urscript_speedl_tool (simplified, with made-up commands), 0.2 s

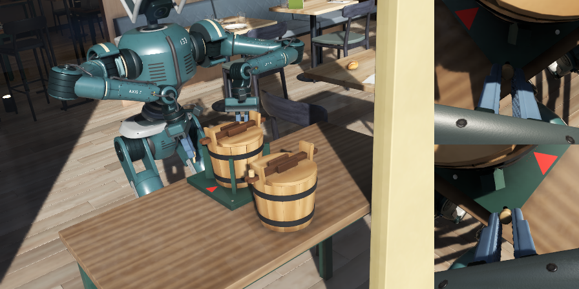R -154 640 1389, 26 97 -3, -9 0 -100, 14. L 20 640 1516, -6 97 -26, -97 0 24, 14. Base. Camera 756, -4 41 91, 99 11 0

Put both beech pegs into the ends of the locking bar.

right: speedl(in_tool([0.105, 0.052, -0.249, 0.12, 0.00, -0.44]), a=5)
right: rq_move(255)
left: speedl(in_tool([0.112, -0.053, -0.251, -0.12, -0.04, 0.44]), a=5)
left: rq_move(254)
set_base([0.000, 0.000, 0.00])
